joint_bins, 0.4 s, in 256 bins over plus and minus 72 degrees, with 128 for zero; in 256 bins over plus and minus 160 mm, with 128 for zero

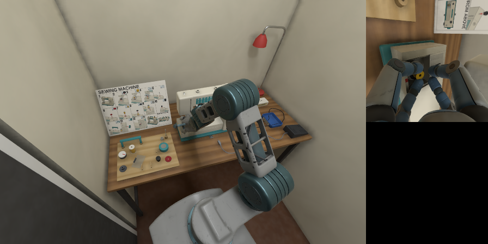R joints 89 -94 37 116 10 -13 59, 575 -182 819, 63 -12 -76, 40 -79 46, 21, tips 0 -24 157, 17 0 155, 0 16 155, -24 0 157. Torso joints 561. Base. Head -26 47. Camera 11 128 1532, 61 -30 -74, -44 -90 0

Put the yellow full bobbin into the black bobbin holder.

128 128 129 128 127 127 128 29 128 128 128 128 128 128 128 128 128 128 128 128 128 128 128 128 128 128
